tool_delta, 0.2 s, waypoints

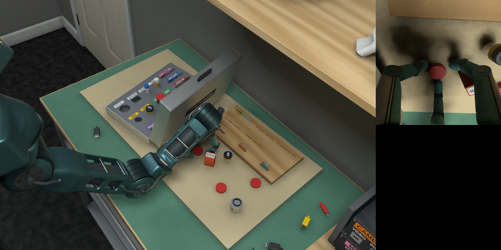R 51 1015 800, 0 100 0, 22 0 -98, 46, tips 0 -31 153, 27 16 152, -27 16 152. Base. Camera 1900, 1 75 67, 100 -1 0

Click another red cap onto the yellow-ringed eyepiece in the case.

R500500500500500500498t500502500i498499500m502499500 B500500500
